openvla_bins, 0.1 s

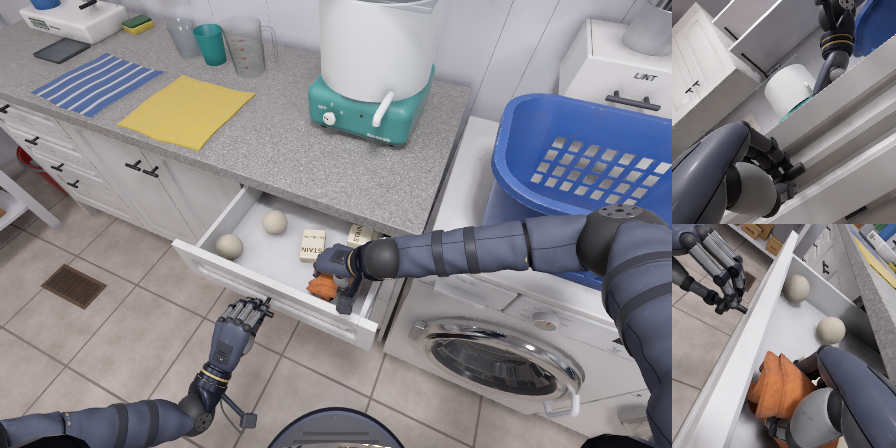R -10 138 737, 0 59 81, -83 -45 33, 20, tips 15 28 125, 21 63 126, 4 63 125, -13 58 122, -28 59 109. L -162 195 717, 37 -41 84, -18 85 49, 3, tips 15 -41 124, 21 -60 125, 3 -58 125, -13 -60 122, -27 -56 109. Base. Head 0 54. Camera 727, 0 -59 -81

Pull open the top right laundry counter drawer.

128 132 133 128 128 128 47 128 128 128 128 128 128 128 128 128 128 128 128 128 128 128 128 128 128 128 128 128 0 128 128 128 128 128 128 128 128 128 128 128 128 128 128 128 128 128 128 128 128
